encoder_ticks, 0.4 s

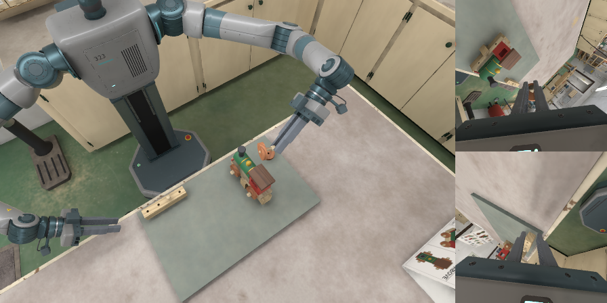R joints 46 77 -63 111 -63 42 89, 536 -308 76, 27 72 -64, -91 -2 -41, 30. L joints 76 51 -52 81 118 -79 -93, 698 249 323, 15 -80 -58, 79 -26 56, 14. Torso joints 803. Base. Camera 937 -65 1008, -40 24 -88, 55 83 -3
2569,2920,1329,3312,1334,2524,3065,30,2908,2623,1455,2967,3395,1145,990,14,803,0,0,2048

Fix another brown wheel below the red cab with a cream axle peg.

2569,2920,1329,3311,1333,2524,3065,30,2769,2706,1457,2995,3386,1270,916,0,803,0,0,2048
